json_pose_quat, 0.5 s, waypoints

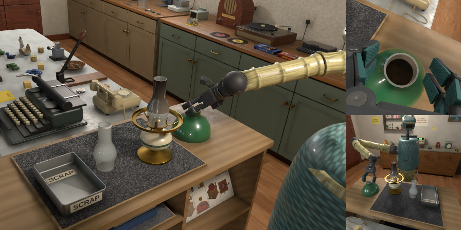R 755 -278 124, 72 6 -69, 7 -100 -1, 86. Camera -55 694 742, 61 -64 -47, -69 -72 8
{"arm": {"position": [0.755, -0.278, 0.124], "rotation": [0.017, -0.920, -0.032, -0.390], "gripper": 0.086}}

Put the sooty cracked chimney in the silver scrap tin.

{"arm": {"position": [0.687, -0.196, 0.243], "rotation": [0.036, -0.915, -0.077, -0.395], "gripper": 0.072}}
